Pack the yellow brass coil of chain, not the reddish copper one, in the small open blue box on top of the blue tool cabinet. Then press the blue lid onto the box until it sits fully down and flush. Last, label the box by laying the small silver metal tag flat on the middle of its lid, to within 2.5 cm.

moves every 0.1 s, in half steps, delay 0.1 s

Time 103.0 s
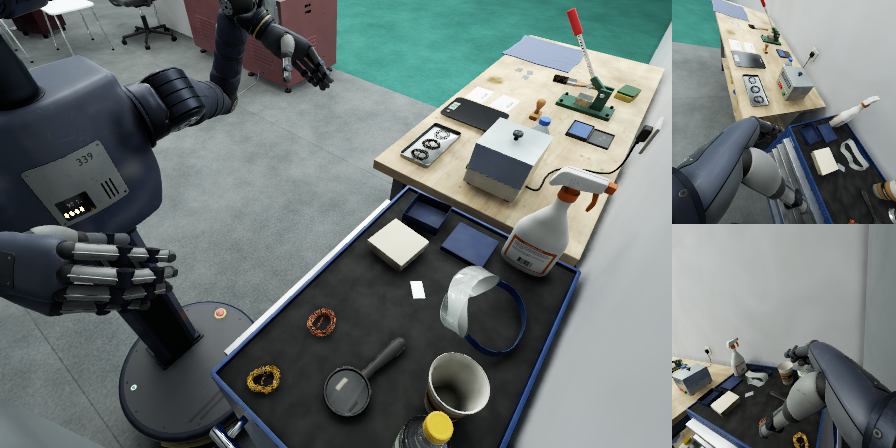C547 R444578318563556553577466445096t515488623i521606624m504606625r487607622l472604602e353609255 L485589451536555425426468441096t515512623i521394624m504394625r487393622l472396602e417625495

hold
Lm500502500
Li498500500m500519499r500511501l500502501
Li496500500m500544485r500542494l502524507
Li495500500m501555462r502564467l506554496
Lm502542456r503552448l507561468
Li498500500m502518468r502524456l505539455
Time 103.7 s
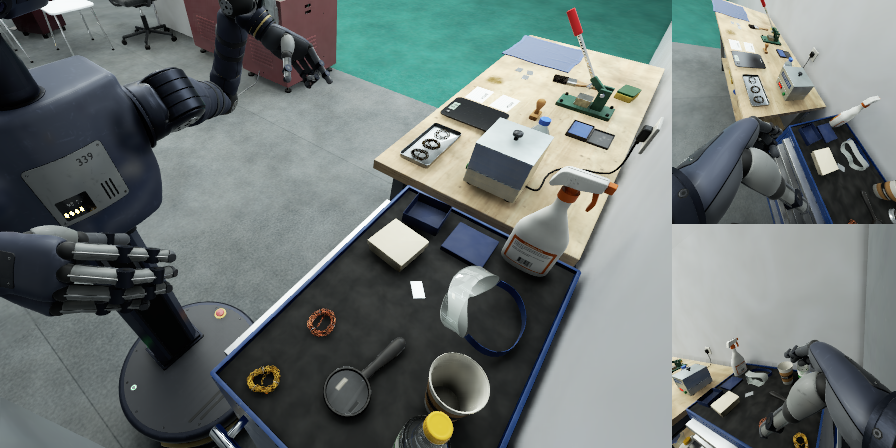C547 R444578318563556553577466445096t515488623i521606624m504606625r487607622l472604602e353609255 L485589451536555425426468441076t515512623i517395624m505447600r488449603l476437606e417625495

Lm501504487l501511465
Lm501501494r500500495l500500483
Lt500499500i500501500m500500496r500499495
L510512490500506498500t500491501i500509501l501500496
L528530473499514496500m500500498
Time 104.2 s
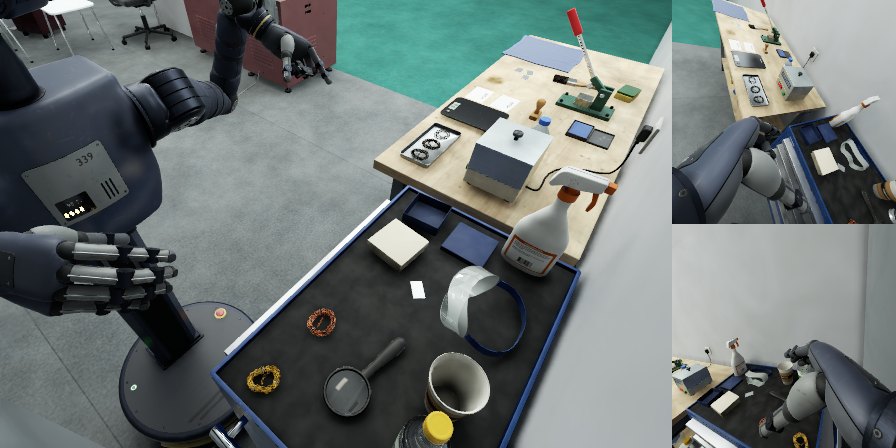C547 R444578318563556553577466445096t515488623i521606624m504606625r487607622l472604602e353609255 L485589450536555425425469441070t515511623i516396624m506456575r490460568l478462561e417625495

L544548456497522495500t500492501i500508501
L557560444497528493500t500497501
L562566437498532491500t500491501i500509501m500500499r500500499
L564568438496532489500t500499500i500501500m499500500r500501500
L561568435496532489500t500493501i500507501m500500499r500500499
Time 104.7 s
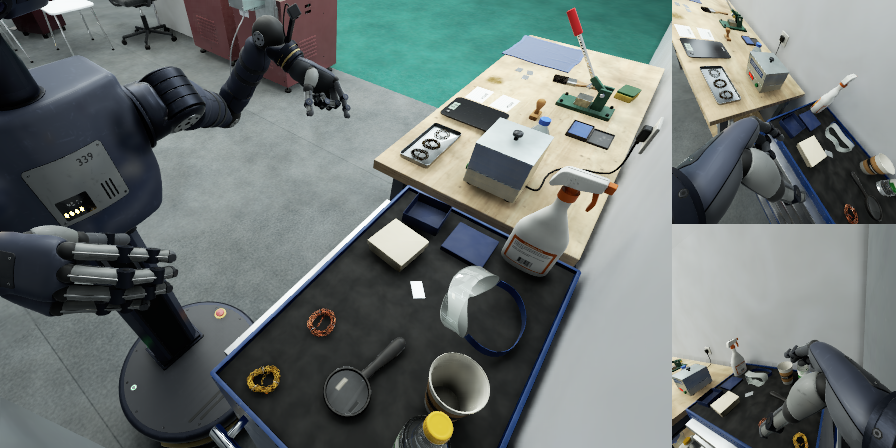C547 R444578318563556553577466445096t515488623i521606624m504606625r487607622l472604602e353609255 L498604436519552417412472462051t515499625i516409626m506456574r490460566l479461559e419634491

L554566428498532491500t500502499i500497499m500500501r500500501
L542562419500530492500
L531558412502528490500
L516552405502526490500i499498500
L503546400502526490500e534498495
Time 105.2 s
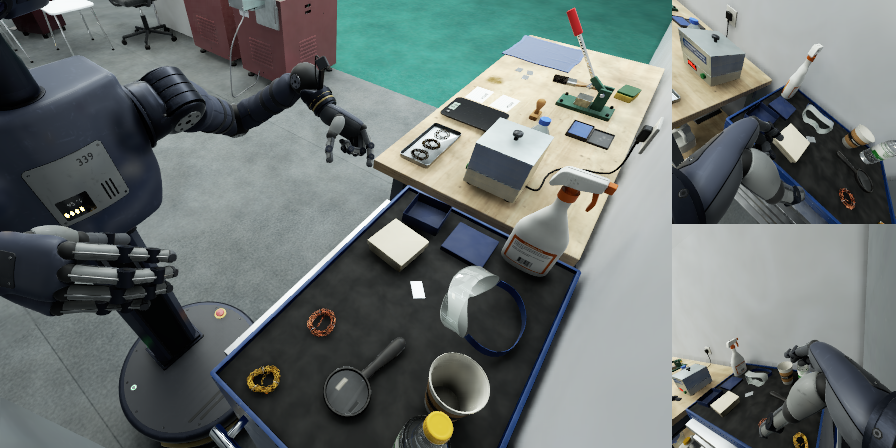C547 R444578318563556553577466445096t515488623i521606624m504606625r487607622l472604602e353609255 L509621414498550414402480490053t515500624i516407625m506456575r490460567l479461559e426639486

L493538398504524491500r500500499
L483534396506520491500
L475530397506518493500
L466526397506516493500
L462520398506514493500
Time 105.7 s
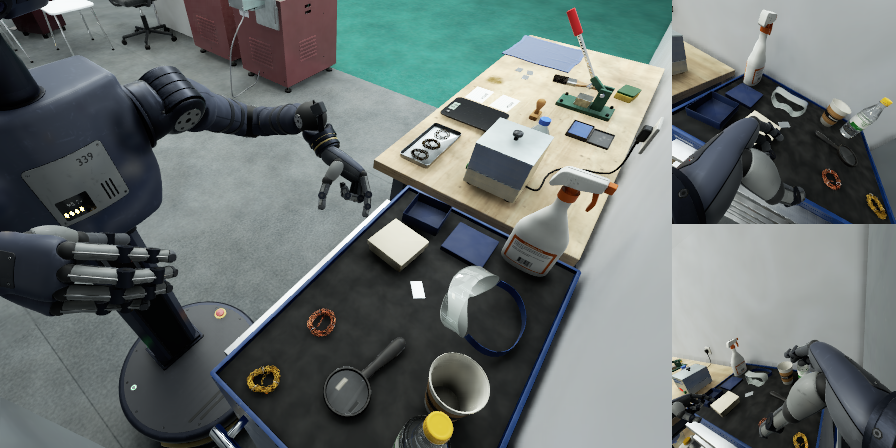C547 R444578318563556553577466445096t515488623i521606624m504606625r487607622l472604602e353609255 L504631387485554417401487510054t515500624i515406625m506456575r490460566l479461559e438638484

L458518399506514493500
L456516399506514493500
L454514400506512493500
L454514400508512493500
L454514400508512493500
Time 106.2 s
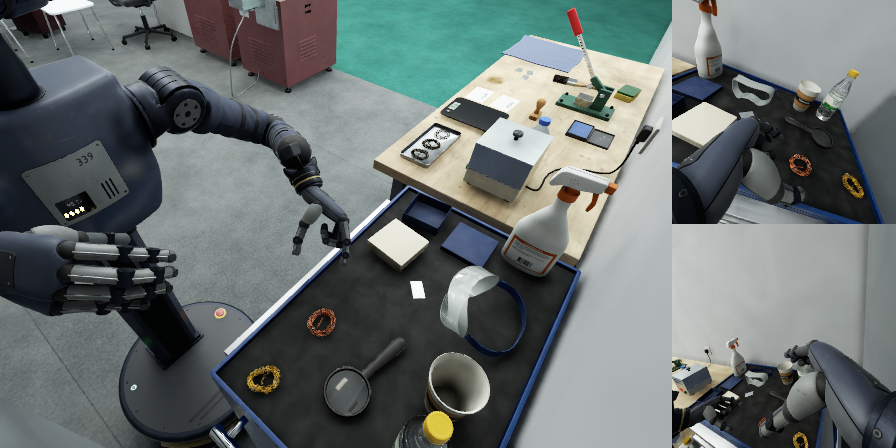C547 R444578318563556553577466445096t515488623i521606624m504606625r487607622l472604602e353609255 L492636359478560423403493522054t515500624i515406625m506456575r490460566l479461559e455639475

L454514400506512493500
L454514400506512493500
L452514400508512493500
L451516402508512493500
L454522407505512495500
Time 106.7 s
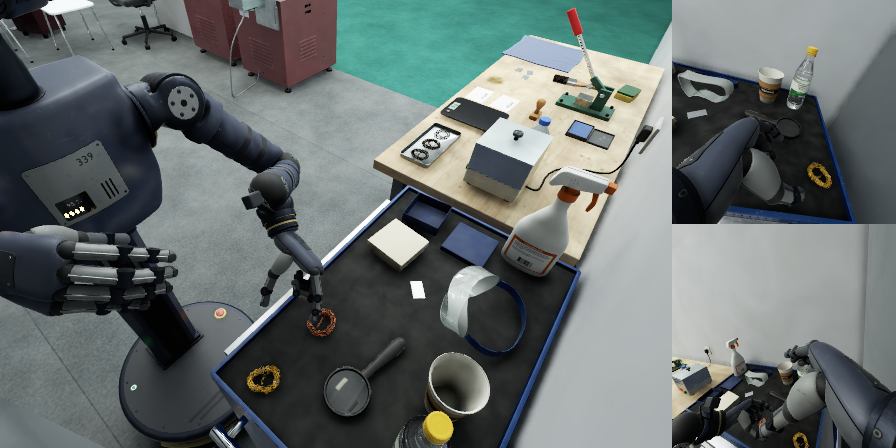C547 R444578318563556553577466445096t515488623i521606624m504606625r487607622l472604602e353609255 L479641332474566430406497533054t515500624i515406625m506456575r490460566l479461559e465651446

L459530414505512495500
L469540434505510495500
L480546457503506496500
L488536479502504498500
L495516493
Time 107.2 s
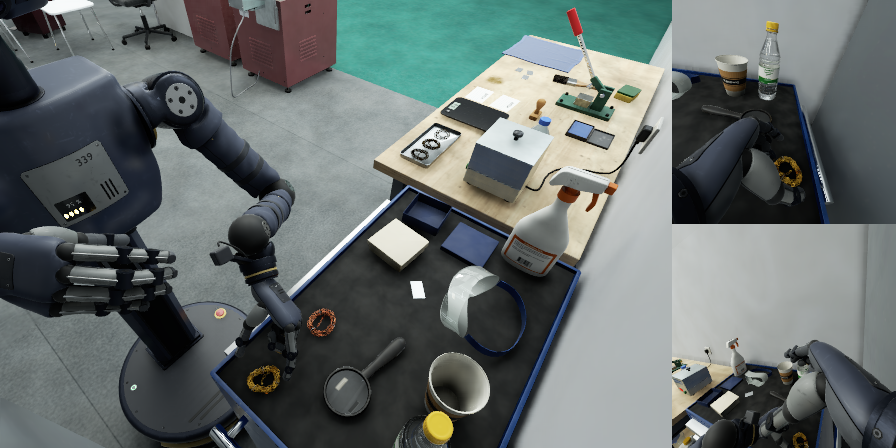C547 R444578318563556553577466445096t515488623i521606624m504606625r487607622l472604602e353609255 L470651314471571435409500541054t515500624i515406625m506456575r490460566l479461559e463657426

L500502500
hold
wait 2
L499520494
L497538487
L496540491
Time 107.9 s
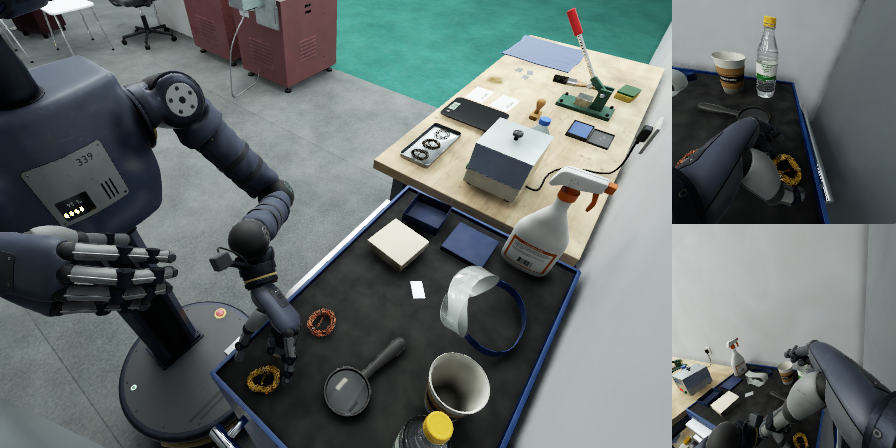C547 R444578318563556553577466445096t515488623i521606624m504606625r487607622l472604602e353609255 L470653313470571436409500541054t515500624i515406625m506456575r490460566l479461559e461658426

L499532496
L500520500
hold
hold
hold
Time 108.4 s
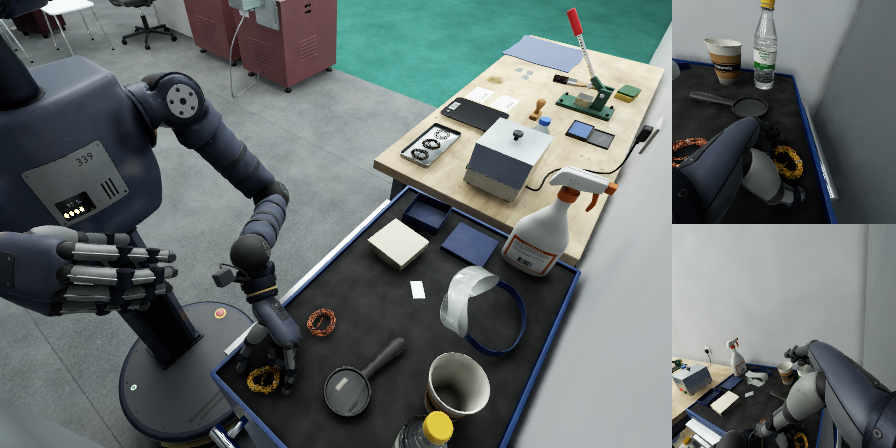C547 R444578318563556553577466445096t515488623i521606624m504606625r487607622l472604602e353609255 L470660312470571436409500541054t515500624i515406625m506456575r490460566l479461559e458659427

Lt500494500i500504500
Li500505500
Lt500494500i500505500
Lt500494500i500505500
Lt500494500i500506500
Lt500495500
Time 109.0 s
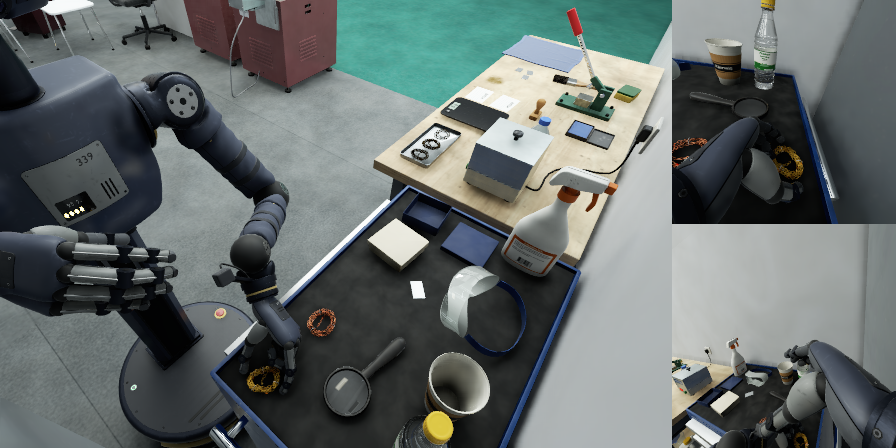C547 R444578318563556553577466445096t515488623i521606624m504606625r487607622l472604602e353609255 L470660312471571436409500541043t516492624i515412625m506456575r490460566l479461559e459659427

Lt500495500i500505500
Li500505500
Lt500496500i500505500
Li499505500
Li500503500m500500499
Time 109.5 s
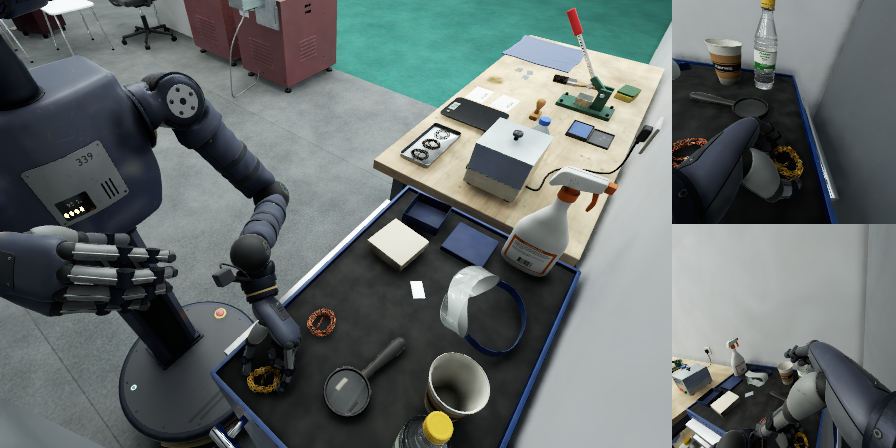C547 R444578318563556553577466445096t515488623i521606624m504606625r487607622l472604602e353609255 L470660312471571436409500541035t516487624i515418625m506456575r490460566l479461559e459659427

Lt500494500i500507500m500500497r500500497l500499498
L500496500
L500476500500498500500t500492500i501508500m500500497r500500497l501500497e512494490
L500450500500496498500t500492499m500500497r500500497l501500498e519490477
L502428502502494498500m500500497l500500498e525484467
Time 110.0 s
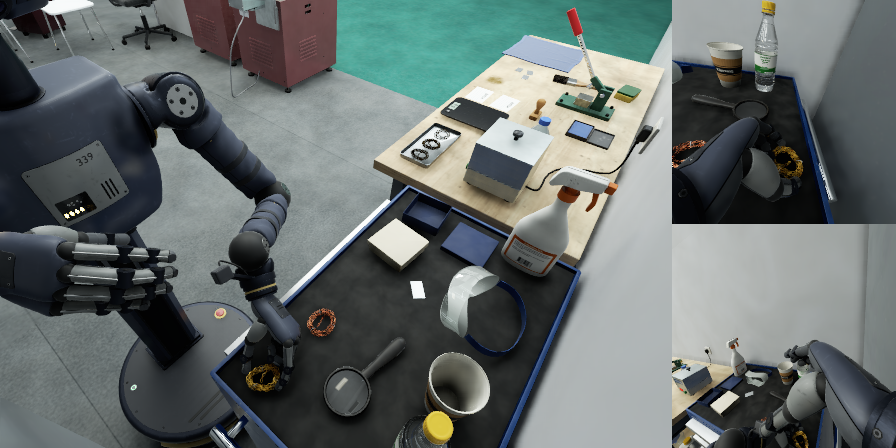C547 R444578318563556553577466445096t515488623i521606624m504606625r487607622l472604602e353609255 L470657312471571436409500540033t515486625i515420626m506456571r490460563l479460557e460659427

L508418510504492501500m500500497r500500497l500500498
L529436537506490501500
L554462564506486499500i500508499m500500497r500499498l500499498
L567482579508484500500
L570494584508484500500
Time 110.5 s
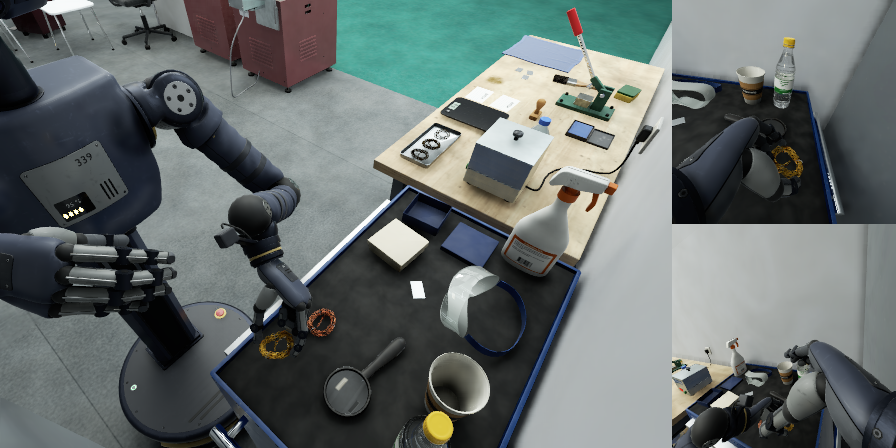C547 R444578317563556553577466445096t515488623i521606624m504606625r487607622l472604602e353609255 L478641321478574436405499531033t515486624i515420626m506456567r490460559l478460554e467654424

L570500584508486500500m500499498r500499499l500499499
L568500584506486499500e512470578
L571498582506484499500e510468578
L571498582508484500500r500499499
L570500584508484500500
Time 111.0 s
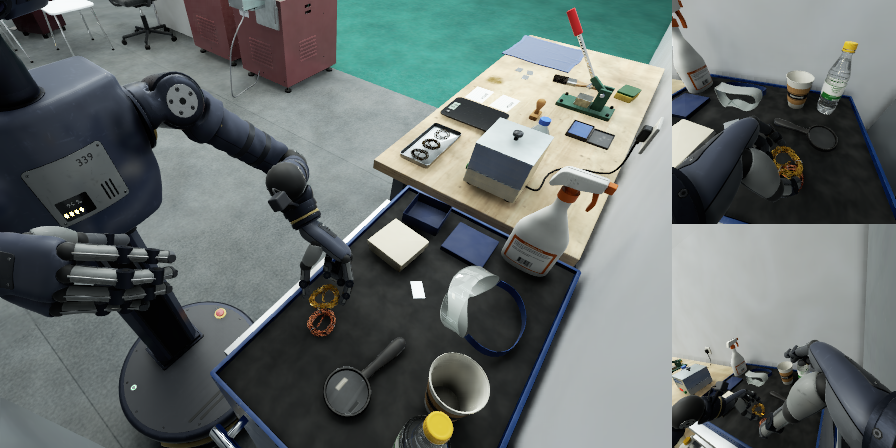C547 R444578318563556553577466445096t515488623i521606624m504606625r487607622l472604602e353609255 L498641345488578439401497516034t515486624i515420625m506455564r490459558l478458552e470647444

L570500584508484500500
L571498582508484500500
L571498582508484500500
L571500582508484500500
L571500582506484499500
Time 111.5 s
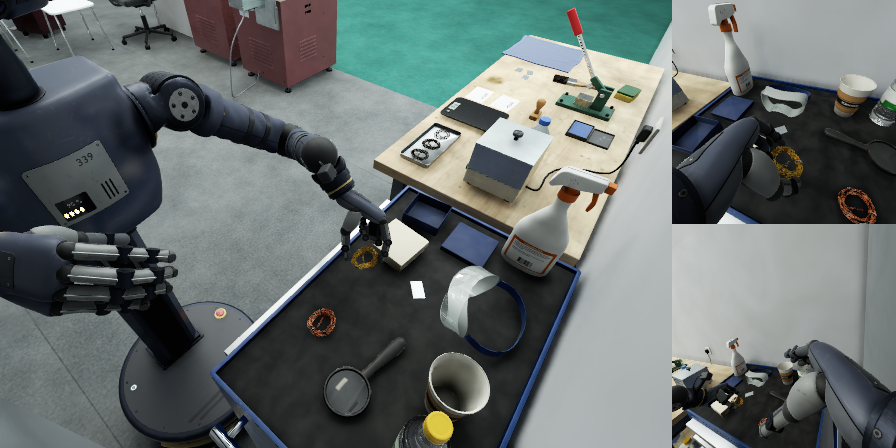C547 R444578318563556553577466445096t515488623i521606624m504606625r487607622l472604602e353609255 L518641368496583444400496501034t515486624i515420625m506455564r490458558l478458552e469638462

L571500582508484500500e493466542
L571500582508484500500
L571498582509484498500
L571498582509484498500
L571498582508484500500
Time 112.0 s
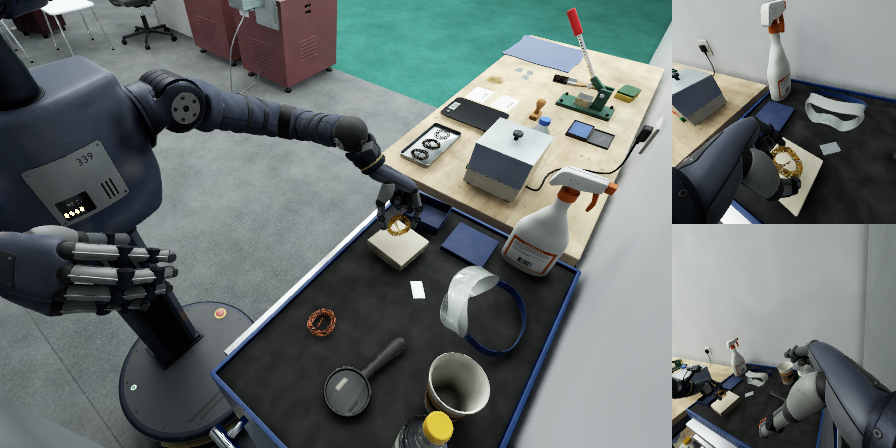C547 R444578318563556553577466445096t515488623i521606624m504606625r487607622l472604602e353609255 L538641391505586450401497486034t515486624i515420625m506455564r490458558l478458552e467630472

L571500582508484500500
L569506580508482500500
L562512574508482500500e505484507
L546524555507484497500e501492504
L529534535507488497500
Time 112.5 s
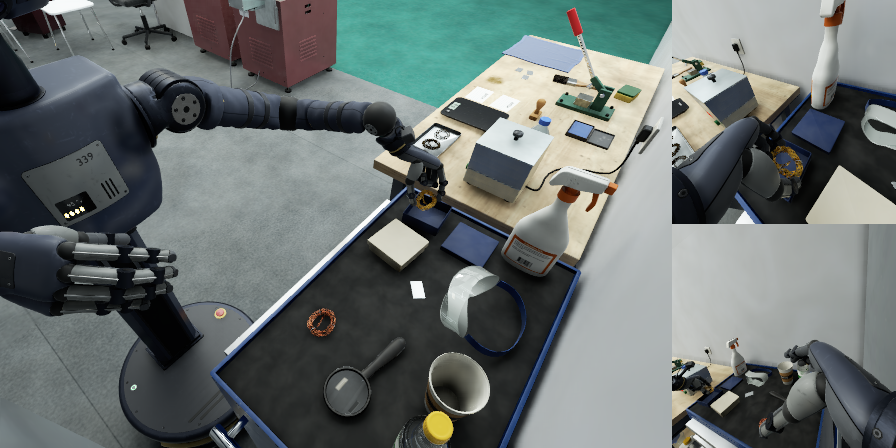C547 R444578318563556553577466445096t515488623i521606624m504606625r487607622l472604602e353609255 L557643412512590458404499471034t515486624i515420625m506455564r490458558l478458552e468625475

L513526515504492499500
hold
hold
hold
hold
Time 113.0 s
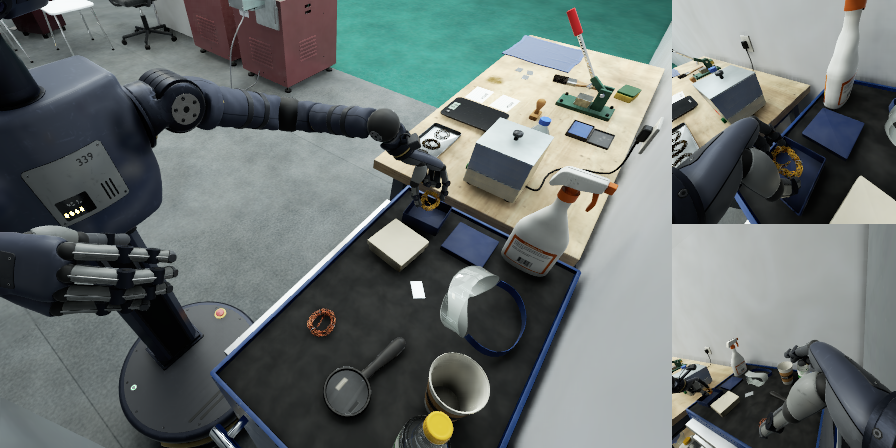C547 R444578318563556553577466445096t515488623i521606624m504606625r487607622l472604602e353609255 L560647415514591460406500467034t515486624i515420625m506455564r490458558l478458552e468626475

hold
L500524502
L500546502
L498550500
L500538500
L500520500
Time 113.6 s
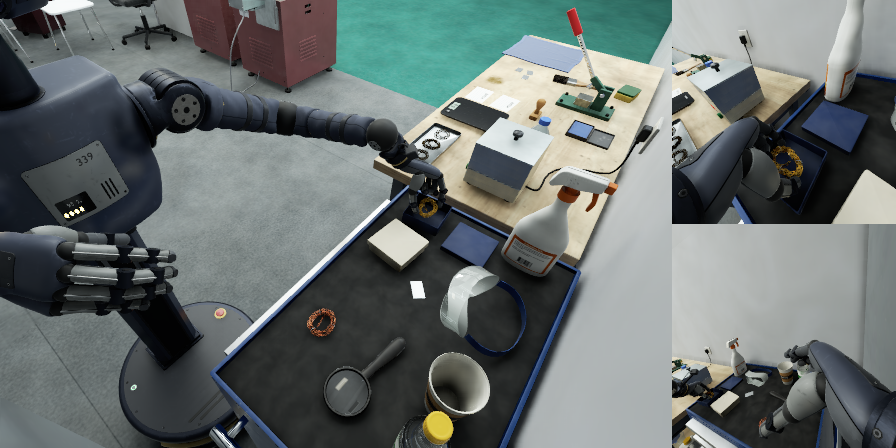C547 R444578318563556553577466445096t515488623i521606624m504606625r487607622l472604602e353609255 L559655416514591460406500467034t515486624i515420625m506455564r490458558l478458552e466629474

hold
hold
Lt500494500i500505500
Lt500498500i500502500
L500500500t500501500i500499500
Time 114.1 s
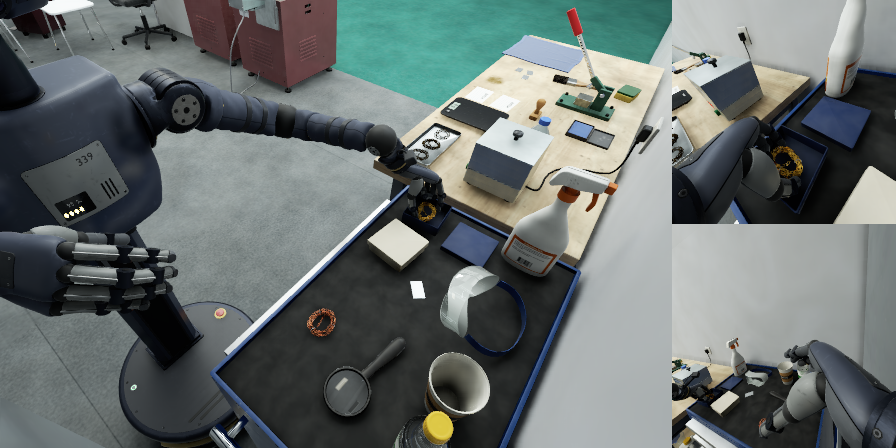C547 R444578318563556553577466445096t515488623i521606624m504606625r487607622l472604602e353609255 L559658416514591460406500467034t515486624i515420625m506455564r490458558l478458552e465631474

Lt500502500i500498500
Lt500503500i500497500
Lt500503500i500497500
Lm500501503r500500502l500501502
Lm500501506r500500504l501502503
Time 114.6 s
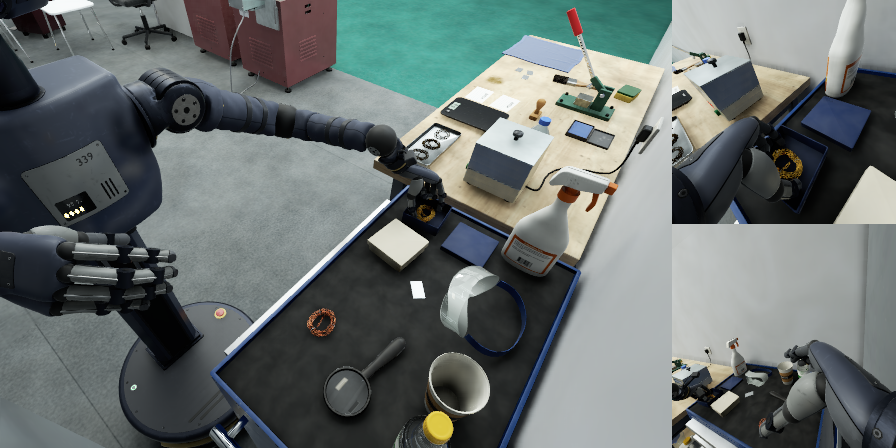C547 R444578318563556553577466445096t515488623i521606624m504606625r487607622l472604602e353609255 L559658416514591460406500467039t515490624i515416625m506455564r490458558l478458552e465630474

L500496500m500501507r500501503l500501502
L500476500m500500506r500501502l501502503
L500452500m500500504r500500502l501502503
L498442500r500500502
L498446500r500500502l500500502
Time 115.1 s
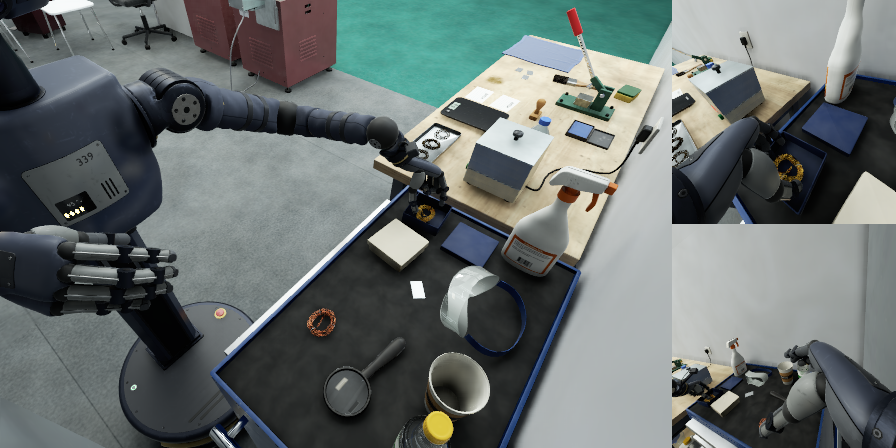C547 R444578318563556553577466445096t515488623i521606624m504606625r487607622l472604602e353609255 L560651416514591460406500466040t515491624i515416625m506456573r490459562l479462557e466629474

L500468500r499500502
hold
L500500500r500500502l500499501
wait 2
Lt500505500i500493499m500499505r500501501
Lt500520498i502478495m499489523r499500513l501501507
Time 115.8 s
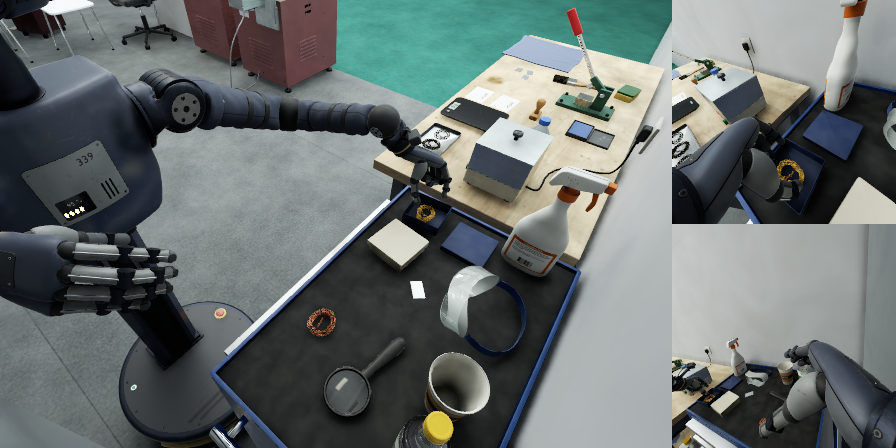C547 R444578318563556553577466445096t515488623i521606624m504606625r487607622l472604602e353609255 L559645416514591460406500467040t515491624i515416625m506456574r490459565l479461559e468626475

Lt499535491i504468489m497454540r496478541l499495528
Lt498535486i506463483m498423530r494437546l494461545
Lt499527484m499425509r496414524l489422523
Lt500513490r499432499l491424499
Lt501505495r503472492l499451479
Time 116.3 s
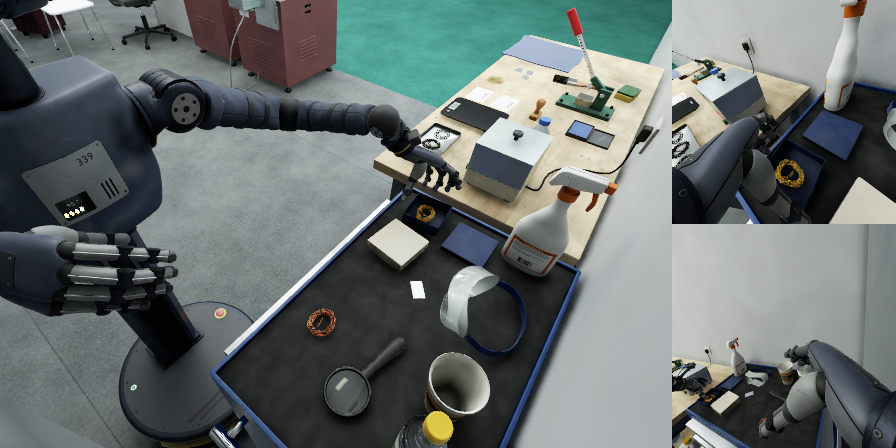C547 R444578318563556553577466445096t515488623i521606624m504606625r487607622l472604602e353609255 L559645416514591460406500467096t514531612i520374610m504386615r485404616l470425606e468626475

Lt501502498r502489494l501485487
L503500496t501497503i500504504m500503504r502502503l503505505
L511498486505492503500t500489509i500512510m500511510r501509508l503509509
L522498474511484506500t500488509i500512510m500512510r500512509l502509508
L532496464514476509500t500489507i500514509m500513509r500512509l501505504
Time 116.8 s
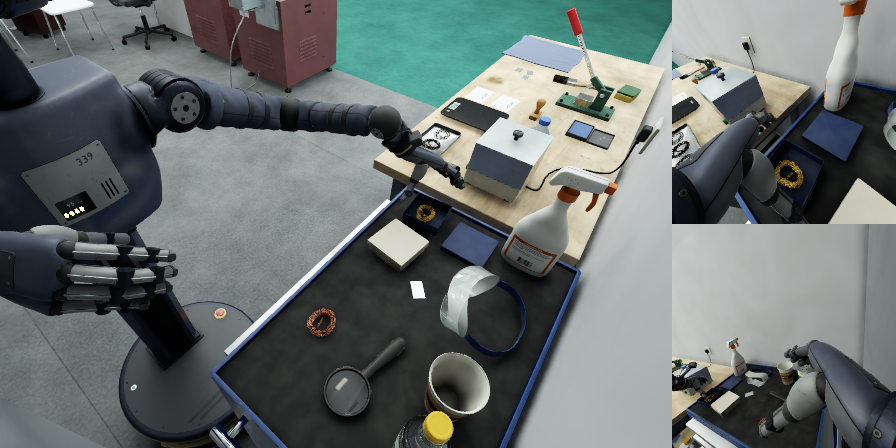C547 R444578318563556553577466445096t515488623i521606624m504606625r487607622l472604602e353609255 L560645414514591462407500464096t515532611i521375612m504374612r488376610l471384593e470625473

L538498455516472510500t500493504i500507505m500506504r500505503l500504503
L539496451518470510500i500506503m500506503r500505503
L539494449518470510500t500497502m500504502l500502502
L541494449518472510500i500503501m500501500
L541500449518472510500t500498499i500505502m500504501
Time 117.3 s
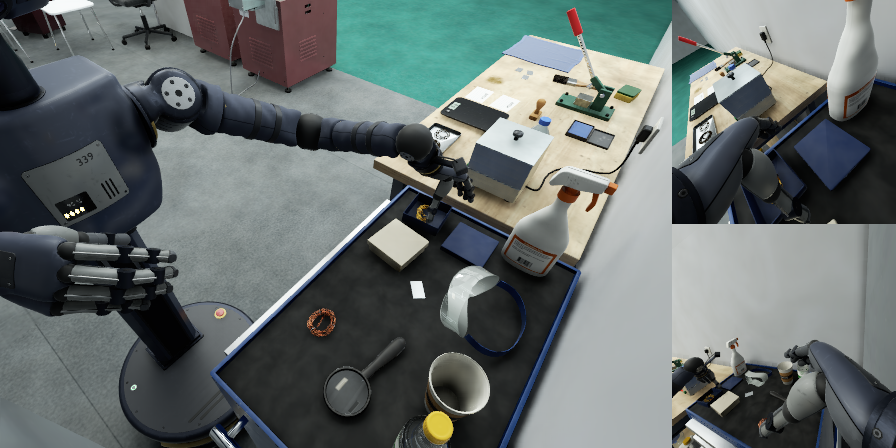C547 R444578318563556553577466445096t515488623i521606624m504606625r487607622l472604602e353609255 L570645403512597480419499441096t515520619i521389621m504387622r488388618l472390598e486625449

L541512449518472510500t500505497i500500501m500501501
L539526451517474508500t500498501i500498500m500499500
L528538463511482504500t500487505i500503501m500501500
L517544479508490502500t500498501i500500499m500499500
L508530493t500499500i500500499
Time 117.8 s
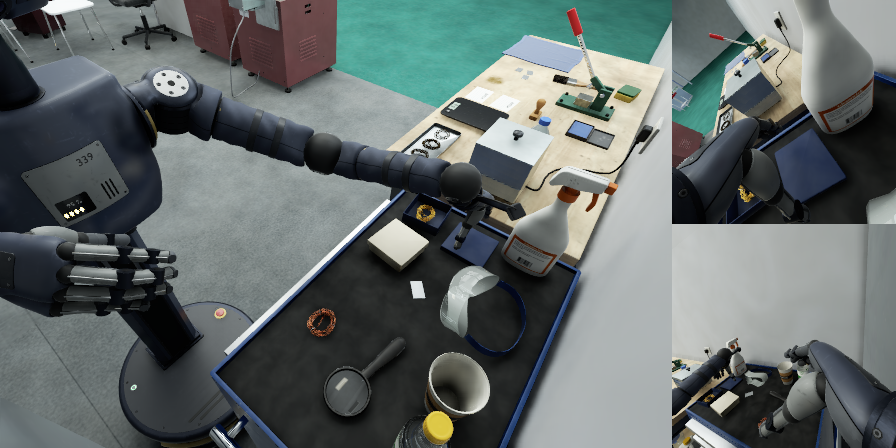C547 R444578317563556553576466445096t515488623i521606624m504606625r487607622l472604602e353609255 L580650391506600498435503424096t515516620i521390622m504388622r488388619l472391599e494617418

Lt500505499i500497499m500499501
Lt500502500
Li500499500m500501500
L500504500
L502522500
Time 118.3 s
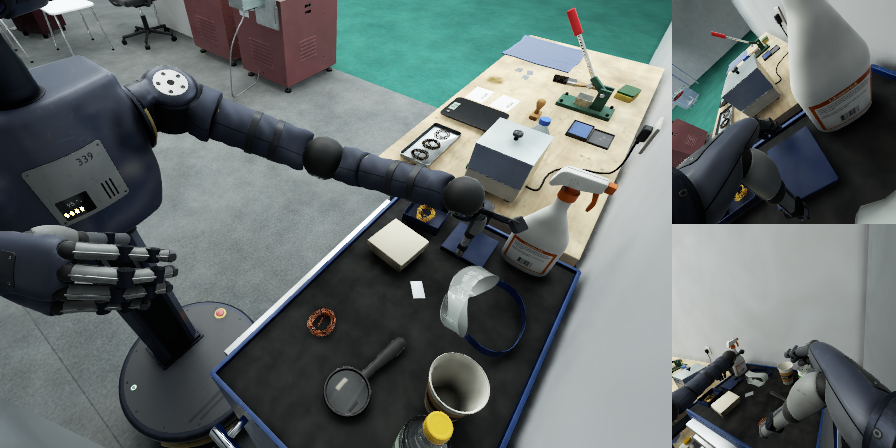C547 R444578318563556553577466445096t515488623i521606624m504606625r487607622l472604602e353609255 L581654390506600500436504423096t515517621i521389622m504388623r488388619l472391599e494617415

L504540501
L504540501
L500530500
L498516500
hold
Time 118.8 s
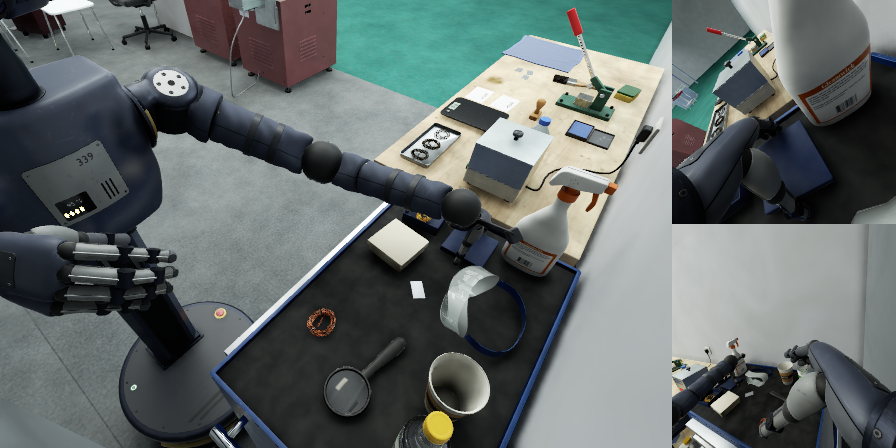C547 R444578318563556553577466445096t515488623i521606624m504606625r487607622l472604602e353609255 L582661391507600500436504423096t515518620i521389621m504389623r488388619l472391599e493619413

hold
hold
Lt499496502i500504502m500504502r500503502l500507504
Lt499488504i500512504m500511503r500511503l500508505
Lm500512503r500512502l500506503
Lt500493503l500501501
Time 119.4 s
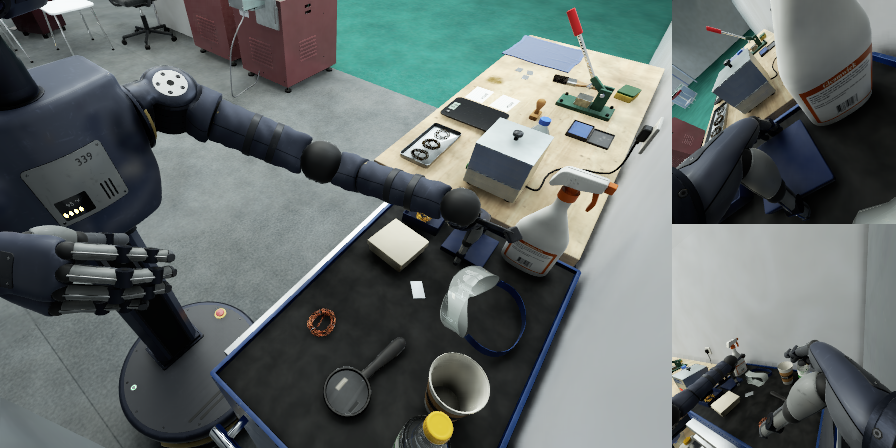C547 R443578318563556553577466445096t515488623i521606624m504606625r487607622l472604602e353609255 L582661391507600499436503423096t515516621i521394623m504390623r488392621l472396602e493619414

Lt500493502i500497500m500500501r500501500l500501501
Lt500489503i500499500r500499500
L500512500
Li500505501r500502501
Lt500491503i500503501r500503501
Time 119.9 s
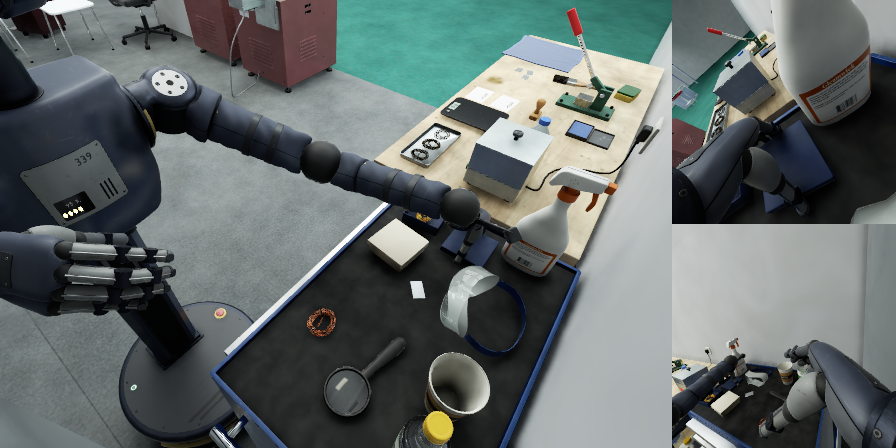C547 R443578318563556553576466445096t515488623i521606624m504606625r487607622l472604602e353609255 L582661390507600500436504423096t515514622i521394624m504394625r487397621l472399604e493619413

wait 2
L500510500
L500506500
L502504500
L500502500m500502500r500502500
L500502500
L500502500
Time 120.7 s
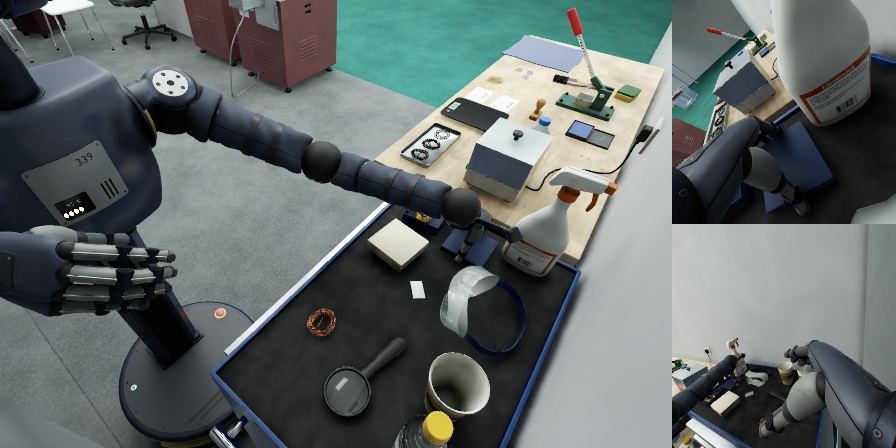C547 R444578318563556553577466445096t515488623i521606624m504606625r487607622l472604602e353609255 L582661390507600499436504423096t515514622i521395624m504394625r487397621l472399604e493619414

L500498500
L500494500
L500488500i500503501
L500480500
L500470500500498500500
L497462504
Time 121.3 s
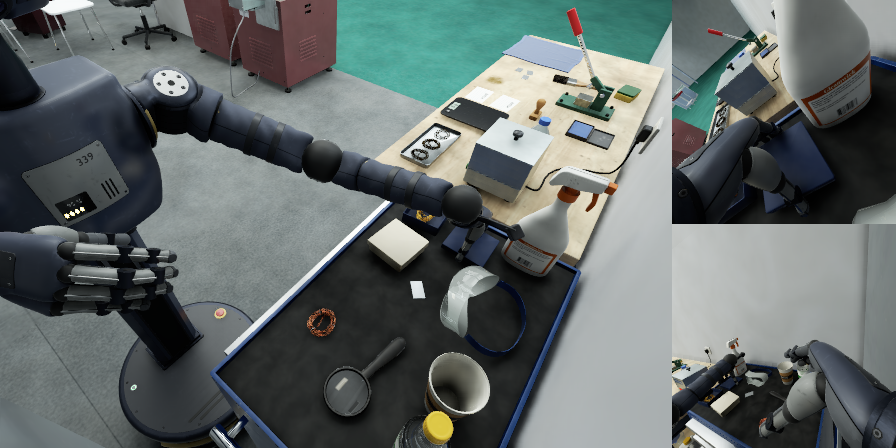C547 R444578318563556553577466445096t515488623i521606624m504606625r487607622l472604602e353609255 L582658390506600500436504423096t515513622i521395624m504395625r487397621l472399604e493618414

L487456516500498500500
L473456531500496500500e501504553
L454474552500494500500
L441492565500494502500
L436500572500494502500
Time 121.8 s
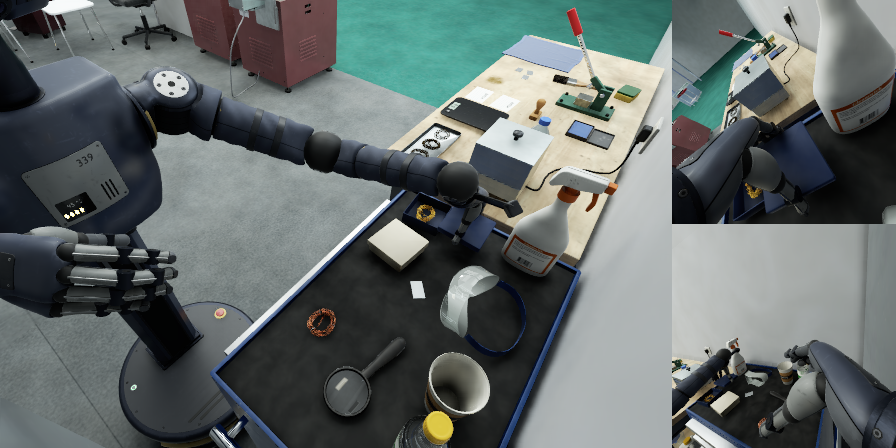C547 R444578317563556553577466445096t515488623i521606624m504606625r487607622l472604602e353609255 L576648397507600500439504421096t515513622i521395624m504395625r487397621l472399604e494619424

L438500571500494502500
L446500560500494500500
L457500548500494500500
L474502527
hold
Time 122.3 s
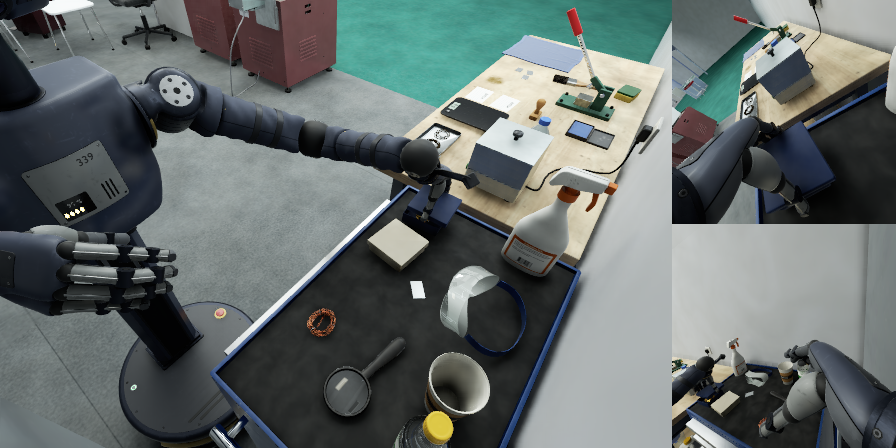C547 R444578318563556553577466445096t515488623i521606624m504606625r487607622l472604602e353609255 L561648414507600500443504418096t516513622i521395624m504395625r487397621l472399604e487625446

L500500500t499492503r501503501
hold
L500502500500500502500
L504510503499500504500
L507518504497500505500
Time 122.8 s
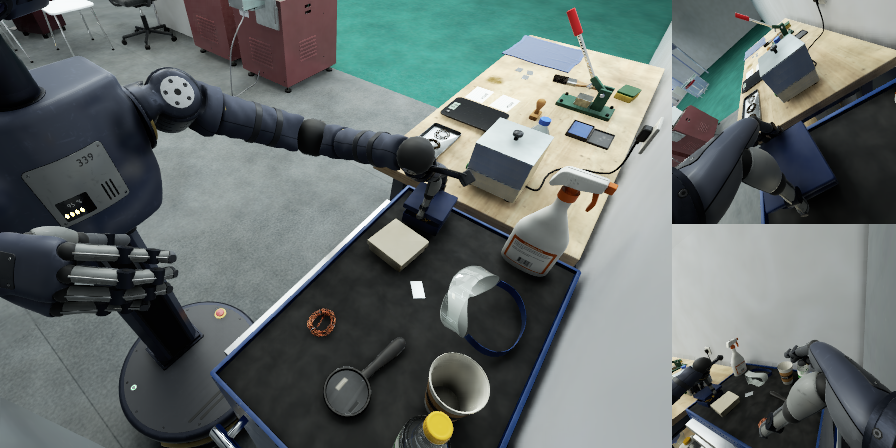C547 R444578318563556553577466445096t515488623i521606624m504606625r487607622l472604602e353609255 L560648415506600500444503417096t515513622i521395624m504395625r488397621l472399604e486625447

L507520504497502505500
L504516503499500504500
L500510500500500502500
L498506500
L496504499
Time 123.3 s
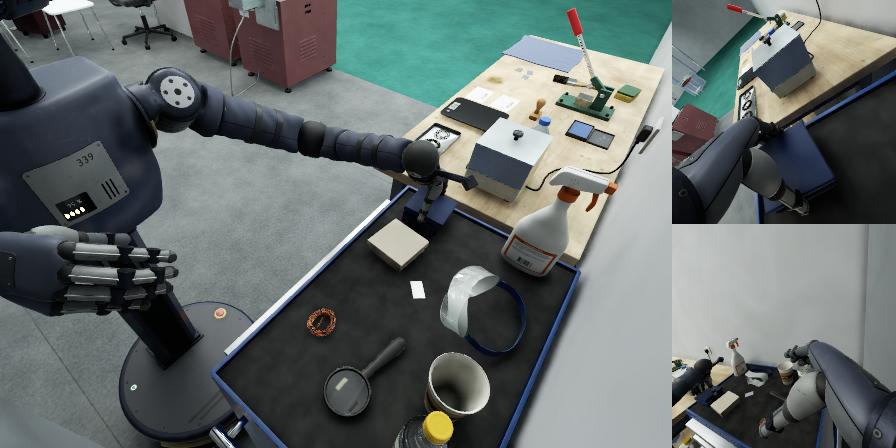C547 R444578318563556553577466445096t515488623i521606624m504606625r487607622l472604602e353609255 L561652416502600498443500418096t515512623i521395625m504395625r488397621l472399604e486626446

L494502499
L492500498
L492500498
L494502499501500496500
L494504499502500492500
